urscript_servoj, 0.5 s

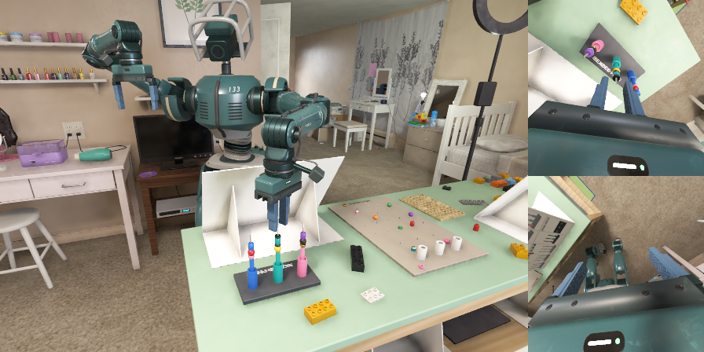R joints 138 43 -108 107 -53 97 -120, 377 -177 404, 0 0 -100, 0 -100 0, 110. L joints 90 32 -92 46 91 -89 -104, 619 320 177, 0 0 -100, 88 -48 0, 28. Torso joints 398. Base. Camera 1187 414 504, -92 -21 -35, -22 98 -1
servoj([2.4031, 0.7528, -1.8763, 1.8608, -0.9256, 1.6845, -2.0905]) # right
rq_move(0) # right
servoj([1.5691, 0.5562, -1.6031, 0.8081, 1.5963, -1.5477, -1.8153]) # left
rq_move(191) # left
set_torso([0.398])
set_base([0.000, 0.000, 0.0000])

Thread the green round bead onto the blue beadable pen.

servoj([2.4078, 0.7495, -1.8730, 1.8526, -0.9202, 1.6922, -2.0924]) # right
servoj([1.6401, 0.7236, -1.6278, 0.9788, 1.6222, -1.5886, -1.7067]) # left
set_torso([0.394])
set_base([0.000, 0.000, -0.0001])
